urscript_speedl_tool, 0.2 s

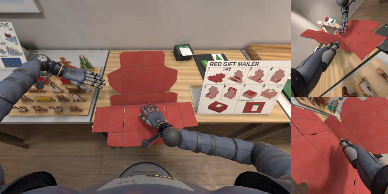R 26 642 266, -9 98 19, -40 -21 89, 26, tips 56 104 74, 26 144 97, 5 145 110, -18 145 98, -40 123 85. L -318 534 426, 18 98 12, -98 17 11, 29, tips 55 -104 75, 27 -143 97, 5 -153 101, -17 -145 97, -40 -123 85. Base. Head 0 56. Camera 1448, 0 82 57, 100 0 0

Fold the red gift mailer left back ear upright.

speedl(in_tool([-0.121, -0.074, -0.017, 0.07, -0.04, 0.27]), a=5) # right
rq_move(177) # right
set_thumb([0.000, 0.000, 0.000]) # right
set_index([0.000, 0.000, 0.000]) # right
set_middle([0.001, 0.024, -0.021]) # right
set_ring([0.000, 0.000, 0.000]) # right
set_little([0.000, 0.000, 0.000]) # right
speedl(in_tool([0.000, 0.000, 0.000, 0.00, 0.00, 0.00]), a=5) # left
rq_move(177) # left
set_thumb([0.000, 0.000, 0.000]) # left
set_index([0.000, 0.000, 0.000]) # left
set_middle([0.000, 0.000, 0.000]) # left
set_ring([0.000, 0.000, 0.000]) # left
set_little([0.000, 0.000, 0.000]) # left
set_base([0.000, 0.000, 0.00])
set_head([0.00, 0.00])
